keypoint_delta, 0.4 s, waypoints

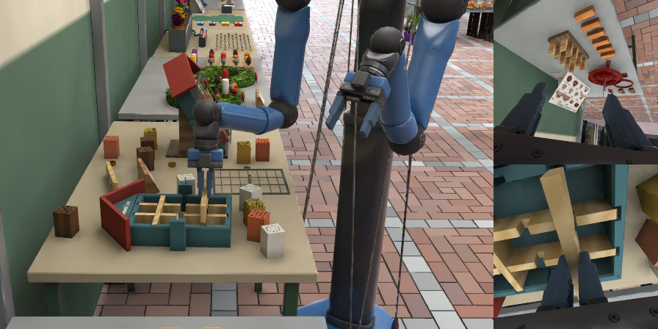R -99 686 1531, 0 97 -26, 100 0 0, 13. L 227 391 1243, -43 71 -56, 79 0 -61, 72. Base. Camera 797, 1 36 93, 100 -2 0

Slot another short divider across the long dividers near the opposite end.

R499524500514499500488499500 L500500500500500500500500500 B500500500
